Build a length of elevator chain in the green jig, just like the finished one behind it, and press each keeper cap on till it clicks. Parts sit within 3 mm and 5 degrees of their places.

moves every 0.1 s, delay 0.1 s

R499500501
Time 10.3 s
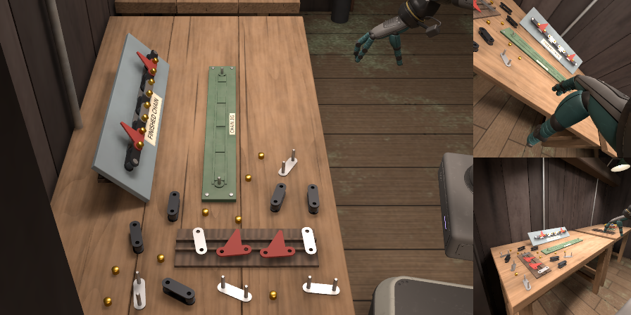C542 R587691554500600500402500519080t513490603i518589604m503590605e663639493

Rm500499500
Ri498500500m500484499
Ri496500500m500463488
R500500500i496500500m501454468
Ri497500500m502466463
hold
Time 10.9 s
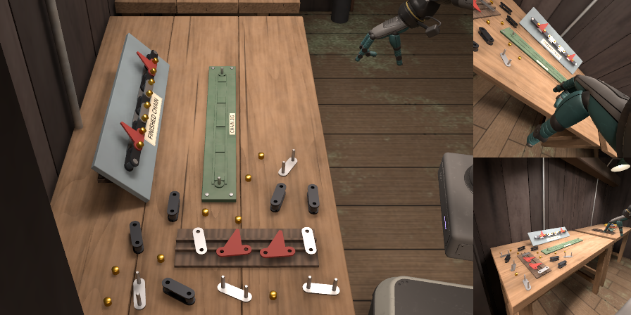C542 R587691554500600500402500519062t513490603i514589604m504541577e663639493

hold
Rm500499494
hold
R499497501
R499491501e500491500
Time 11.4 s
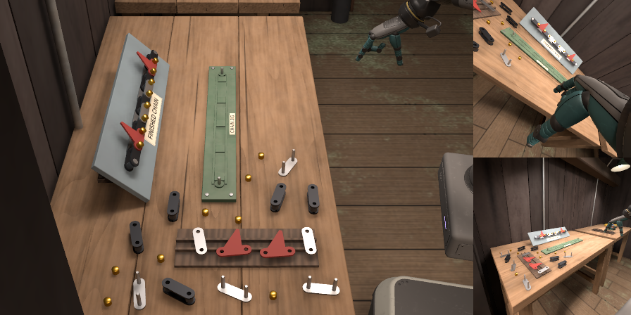C542 R587691554500600500402500519060t513489603i513589604m505537563e664639493

R499482501e500482500
R499473501e500474500
R499467500e500472500
R500468500e500472500
R500469500e500472500
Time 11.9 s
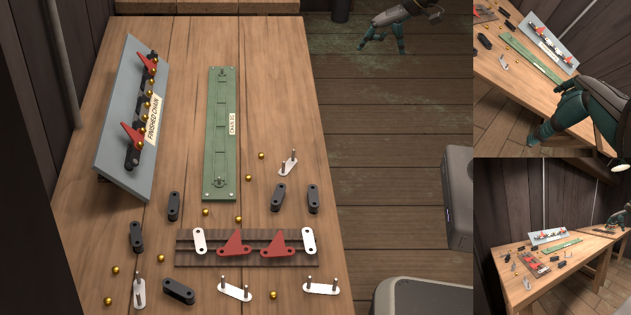C542 R587681554500600500402500519060t513489603i513589604m505537563e664631493

R500472501e500472500
R499474501e500472500
R499480501e500473501
hold
hold
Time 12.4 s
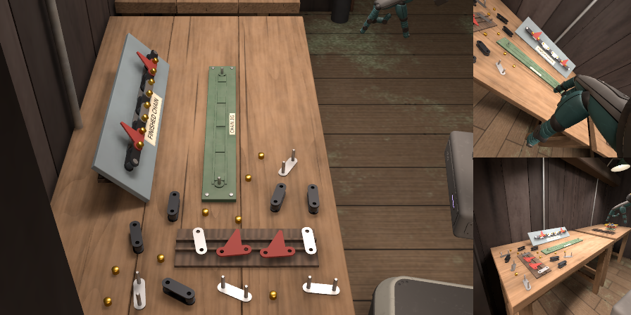C542 R587671554500600500402500519060t513489603i513589604m505537563e664620493

hold
hold
B501500501
B508501504
B521503509
B535506515
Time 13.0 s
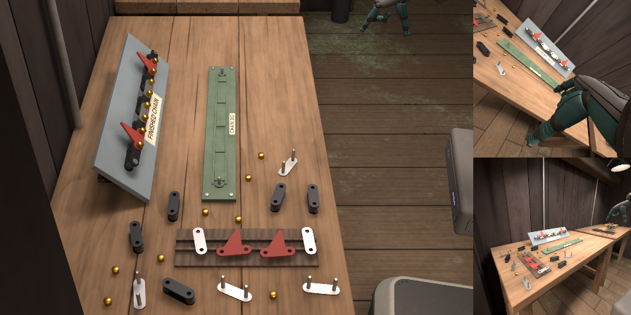C542 R586671554500600500402500519060t513489603i513589604m505537563e663619493

B546508521
B555509526
B562510529
B566511530
B567512531
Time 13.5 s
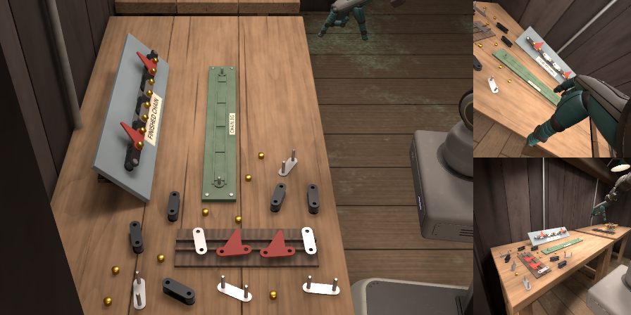C542 R558671548500600500401500511060t513489603i513589604m505537563e639619493

B565511530
B560510528
B552509524
B541507519
B529505513
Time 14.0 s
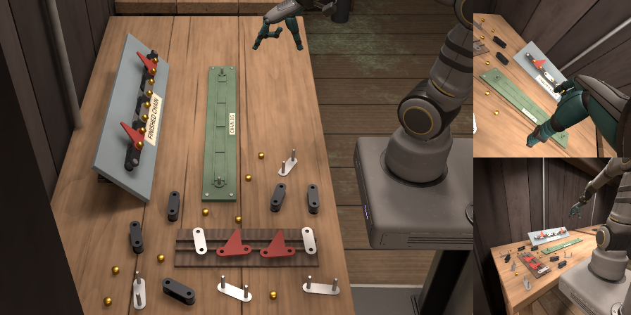C542 R518671535500600500400500501060t513489603i513589604m505537563e604619489

B515502507
hold
hold
hold
hold
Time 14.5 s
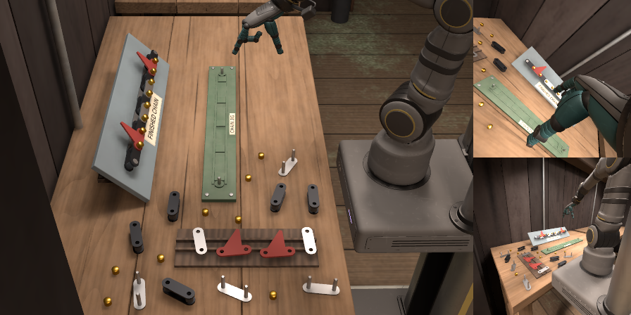C542 R513671532500600500400500499060t513489603i513589604m505537563e600619488

R497500499
R493497493t500506501i500495501
R486494484t500511501i500490501
R474492470500501500500t500513503i500488503m500500499
R465492457t500502500i500498500
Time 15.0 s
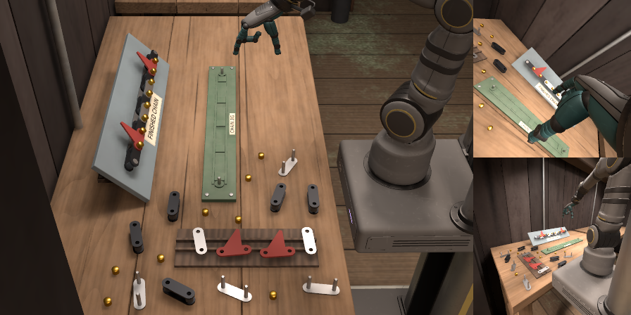C542 R511670531500600500400500499052t513495604i513583605m505537563e600619488

R460494448500502500500t500504500i500495500
R461498444t501518500i501481500m500500498
R464505444t500498499i500501499m500500501
R467512445500501501500t500495499m500500501
R472520446500501501500
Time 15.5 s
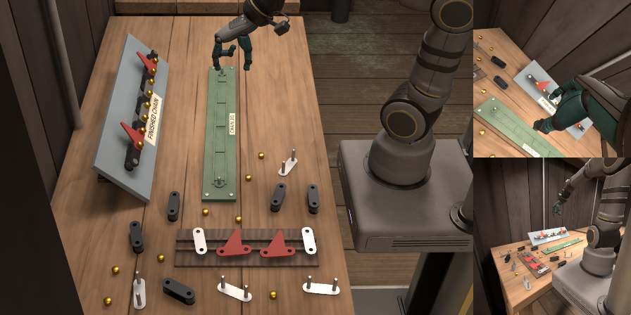C542 R496669509501600500400501501036t513506605i513572606m505536562e596619489

R476525447
R481528449499502500500
R484529450
R489530451
R493530452500501501500
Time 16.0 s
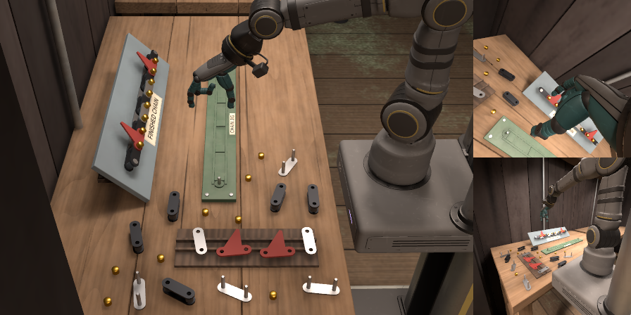C542 R487679488501600500400501503045t513500605i513579605m505537562e589618491

R497529454500501501500
R501529455
R506529457499502500500
R510530457
R515530459
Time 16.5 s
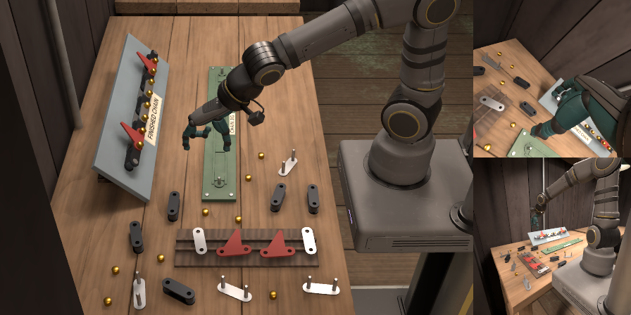C542 R487692469500600500400500505045t513500605i513579605m505537562e584619492

R518530460500501501500
R523530462500502500500
R526529463
R531529464
R535530465499501500500
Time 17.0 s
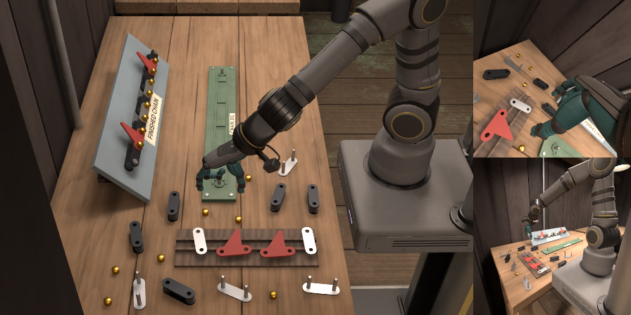C542 R494703455500600501400500507045t513500605i513579605m505537562e580619492

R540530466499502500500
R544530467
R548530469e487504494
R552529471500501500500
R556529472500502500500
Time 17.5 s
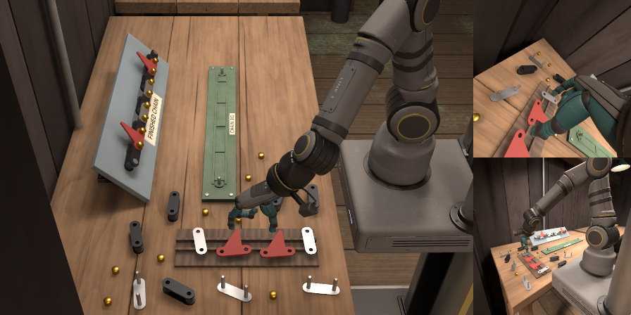C542 R510715440500600500400500509045t513500605i513579605m505537562e576620490

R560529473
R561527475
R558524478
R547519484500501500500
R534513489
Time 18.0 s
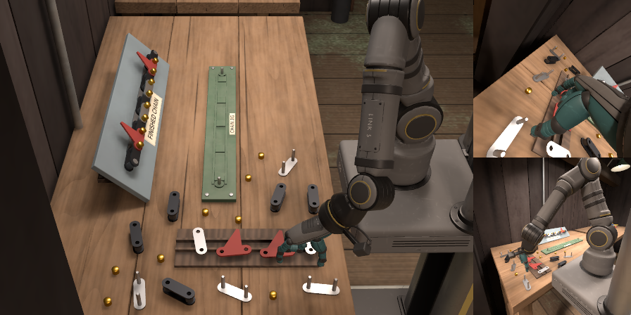C542 R536727429500600500401500510045t513500605i513579605m505537562e568624482

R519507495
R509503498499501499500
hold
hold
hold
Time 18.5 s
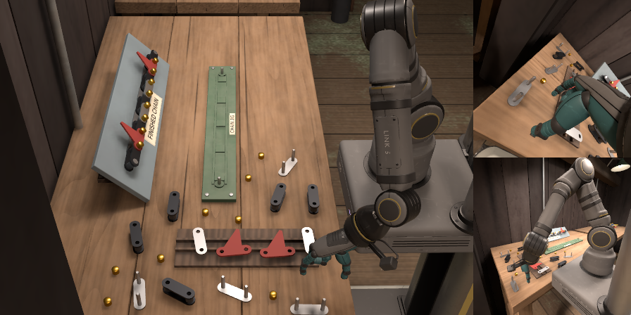C542 R543730426500600500401500511045t513500605i513579605m505537562e566625479

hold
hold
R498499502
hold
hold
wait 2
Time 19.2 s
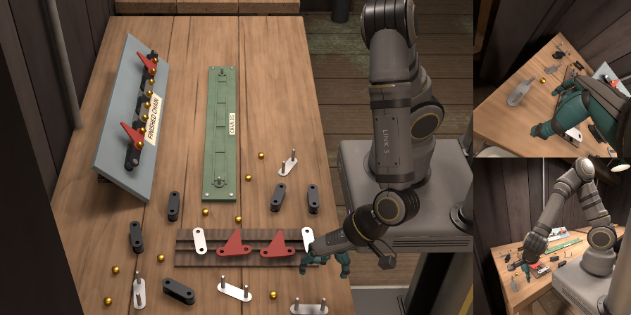C542 R543730427500600500401500512045t513500605i513579605m505537562e567625480

R492498488500497500500
R485497475500494500500
R479498467501492500500
R480500468500492500500e477516488
R486501478
hold
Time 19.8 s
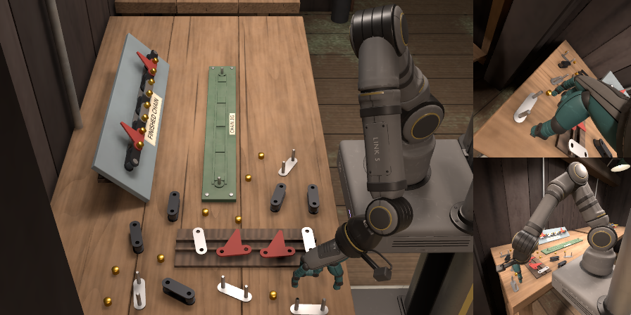C542 R538729418500600501400500505045t513500605i513579605m505537562e561629477

hold
hold
R499499501500500500500
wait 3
R500508501
R500516501
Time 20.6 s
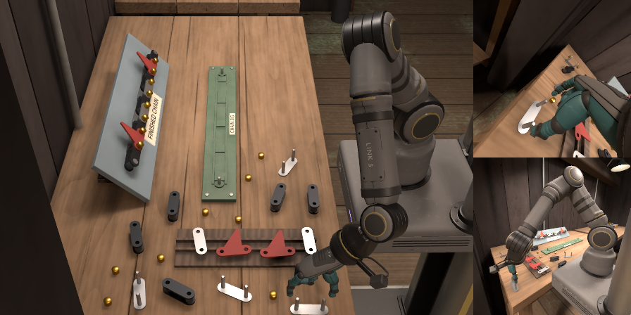C542 R536729415500600500400500502045t513500605i513579605m505537562e558631476

R500521501
R500520501
R500513501
R500507501
hold
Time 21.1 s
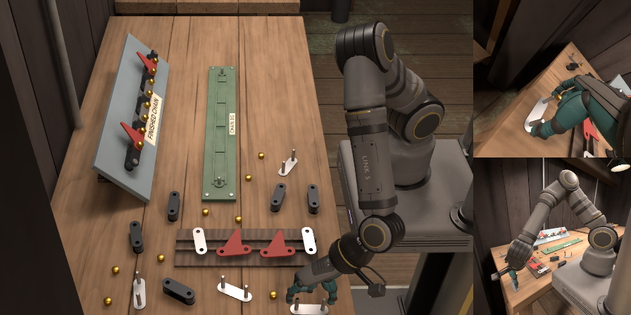C542 R536736415500600500400500502045t513500605i513579605m505537562e555634472

hold
hold
Rt500503500i500495500
Rt500505500i500493500
Ri500493500
Rt500504500i500494500
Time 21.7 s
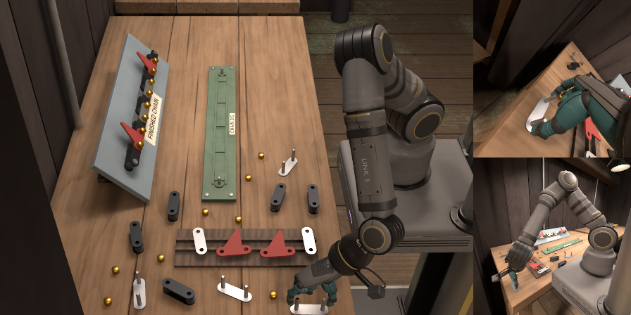C542 R536737415500600500400500502039t513503604i513573605m505537562e555634472

Rt500501500i500497500
Rt500505500i500494500m500500498
Rm500500497
Rt500506500i500493500
Rt500506500m500500497
hold
Rm500500497
hold
